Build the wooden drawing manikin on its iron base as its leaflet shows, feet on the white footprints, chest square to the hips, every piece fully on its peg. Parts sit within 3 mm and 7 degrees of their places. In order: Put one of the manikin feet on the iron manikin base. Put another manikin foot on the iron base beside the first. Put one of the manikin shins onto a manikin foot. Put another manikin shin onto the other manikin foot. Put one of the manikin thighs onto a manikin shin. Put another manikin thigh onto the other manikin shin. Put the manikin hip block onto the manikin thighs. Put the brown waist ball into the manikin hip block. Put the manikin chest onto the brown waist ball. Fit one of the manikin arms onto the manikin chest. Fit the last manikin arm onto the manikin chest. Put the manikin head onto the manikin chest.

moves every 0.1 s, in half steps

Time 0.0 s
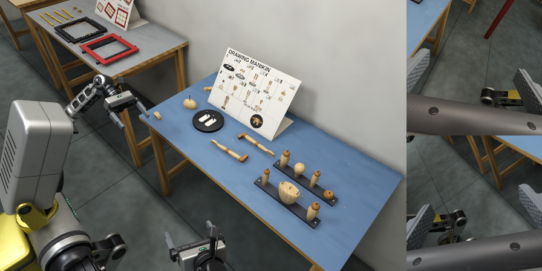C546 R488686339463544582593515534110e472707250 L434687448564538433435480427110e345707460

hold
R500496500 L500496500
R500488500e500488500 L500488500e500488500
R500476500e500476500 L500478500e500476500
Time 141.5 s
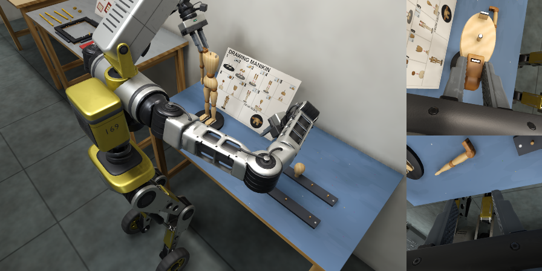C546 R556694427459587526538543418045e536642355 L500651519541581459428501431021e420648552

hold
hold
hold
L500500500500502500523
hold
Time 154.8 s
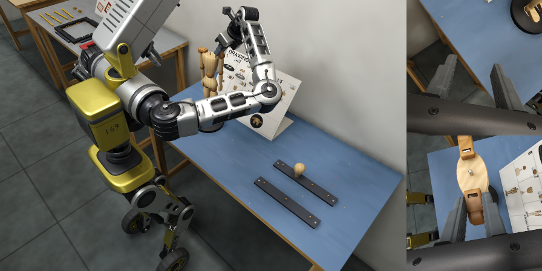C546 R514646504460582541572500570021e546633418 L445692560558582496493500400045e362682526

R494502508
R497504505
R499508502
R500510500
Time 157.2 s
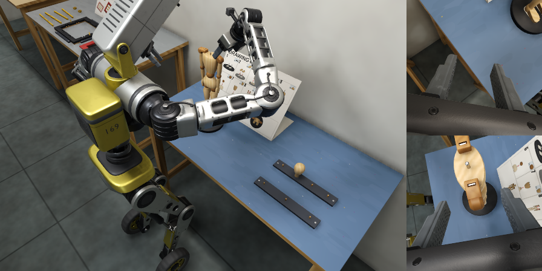C546 R518644500462581544575500566067e547634414 L445692560558582496493500400045e362682526

R546498459501536498500
R553534456501554498500
R557550454501562498500e507514407
R558552456501564498500e501510412
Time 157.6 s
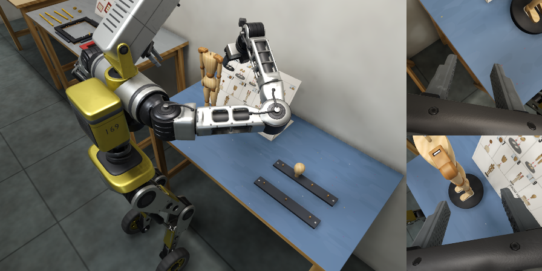C546 R530651491484581556595498531067e549636397 L445692560558582496493500400045e362682526

R560552457501564498500e497512422
R563554456500564500500e494512429
R566554456500564500500
R567554454501564498500
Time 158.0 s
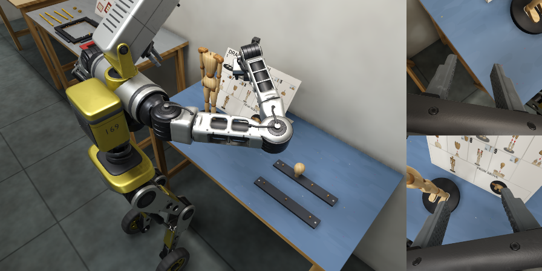C546 R544663481512581558599497483067e547638382 L445692560558582496493500400045e362682526

R567556454503564500500
R565556453503564500500
R563558452501564498500
R559558448501564498500
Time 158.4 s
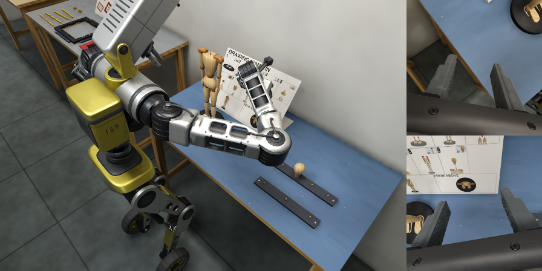C546 R558675471539579547579497439067e546642375 L445692560558582496493500400045e362682526

R555560443500564500500
R551562438501566498500
R548564436501566498500
R543564435501564498500
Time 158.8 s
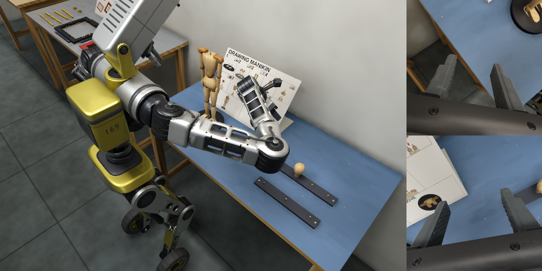C546 R569689457557579524541498409067e544647372 L445692560558582496493500400045e362682526

R543564435501564498500
R543566435501564498500e500518507
R543566435501564498500
R544566438501564498500
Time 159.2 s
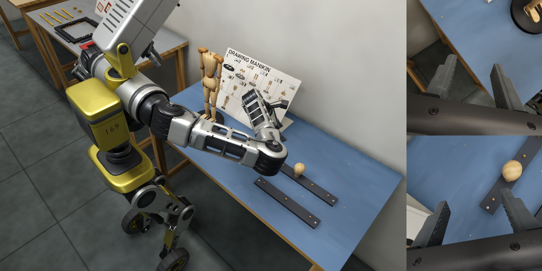C546 R578703443563578495494499400067e544651374 L445692560558582496493500400045e362682526

R543568440501564498500
R542566444503562500500
R537556451503554500500
R529546459500542500500
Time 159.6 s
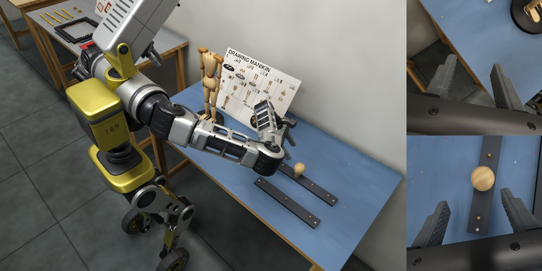C546 R587717431555578470453500412067e544657378 L445692560558582496493500400045e362682526

R518532474500528500500
R512520484500518500500
R505508493
R501502498500502500500
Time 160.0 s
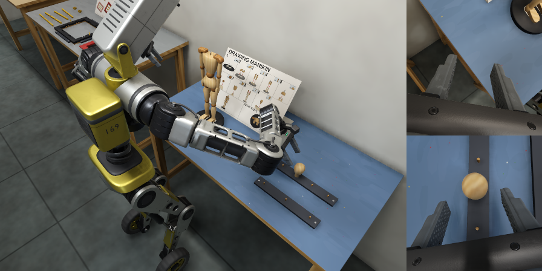C546 R589720428552578464443500418067e544660380 L445692560558582496493500400045e362682526

hold
hold
R506512495
R515524489
R520534485
